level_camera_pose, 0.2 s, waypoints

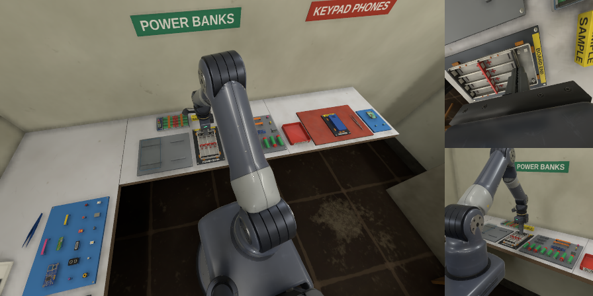R -87 710 577, 0 100 0, -20 0 98, 2. Base. Camera 1525, 0 83 56, 100 0 0
R478677394500600500480500598002 B500500500

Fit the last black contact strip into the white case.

R478678394500600500480500598000
